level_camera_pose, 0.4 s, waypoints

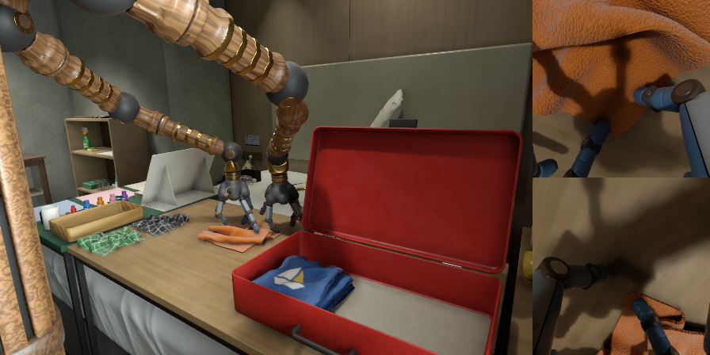R 52 478 1217, 8 99 6, -80 10 -59, 50, tips 0 -35 179, 144 0 159, 0 35 179, -146 0 158. L -142 482 1279, 0 100 0, -80 0 -60, 49, tips 0 35 179, 146 0 158, 0 -34 178, -146 0 158. Base. Camera 502, -1 23 97, 100 4 0
R513620554508599506420510441050t500500500i500500500m500500500r500500500 L465621570500600500420500440049t500500500i500500500m500500500r500500500 B500500500

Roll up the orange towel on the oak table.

R513620554508599506420510441053i501500499m501504502r499500500 L465621570500600500420500440044t500496501m500504501r501500501
